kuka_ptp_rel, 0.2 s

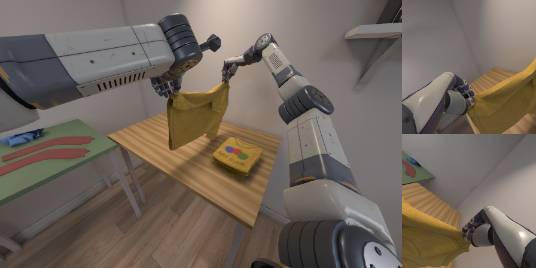R joints 118 57 -83 35 107 -71 -39, 656 -588 340, 38 5 -92, 89 26 38, 0, tips 14 40 125, 24 50 126, 3 51 126, -13 47 122, -28 49 109. L joints 123 -14 -85 67 62 -80 91, 556 -248 343, 39 -25 -89, -92 -5 -39, 0, tips 17 -44 122, 22 -58 125, 4 -55 124, -12 -52 121, -28 -54 109. Torso joints 530. Base. Head -36 32. Camera 123 -52 464, 69 -50 -52, -58 -81 0

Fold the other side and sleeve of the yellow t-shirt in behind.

R: PTP_REL {A1 1.50, A2 -0.97, A3 0.13, A4 -1.98, A5 -0.43, A6 -0.60, A7 -0.46}
L: PTP_REL {A1 3.17, A2 -0.37, A3 -1.85, A4 -1.44, A5 3.21, A6 1.82, A7 -0.43}
L: GRIP(0.2)
